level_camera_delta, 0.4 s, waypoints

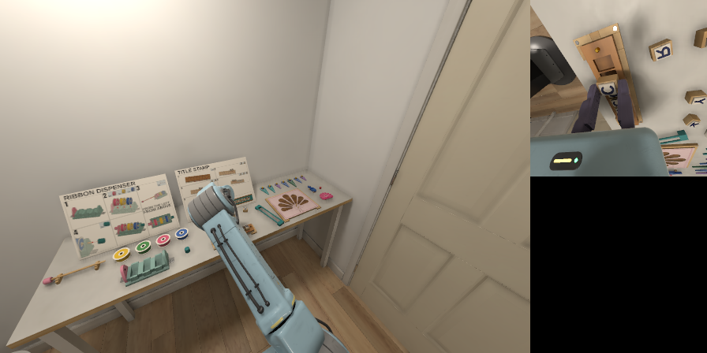R -211 666 629, -12 99 -9, -40 3 92, 26. Camera 729, 0 50 86, 100 0 0

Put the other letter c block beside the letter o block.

R506502496500490501494
